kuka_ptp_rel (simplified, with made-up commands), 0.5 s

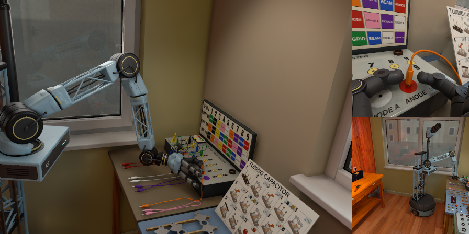R joints -41 63 -14 111 45 -71 92, 822 220 863, 98 -18 -10, -18 -98 3, 23, tips 0 -24 158, 30 124 158, 0 22 160, -30 124 158. Torso joints 501. Base. Camera 609 -1118 1631, 4 93 -35, 100 -1 8

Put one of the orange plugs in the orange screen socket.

PTP_REL {A1 7.39, A2 -9.08, A3 -1.07, A4 5.82, A5 -30.88, A6 15.57, A7 4.97}
GRIP(23.4)
SET_thumb({thumb_x 0.0, thumb_y 1.3, thumb_z -0.8})
SET_index({index_x 0.0, index_y 0.4, index_z -1.0})
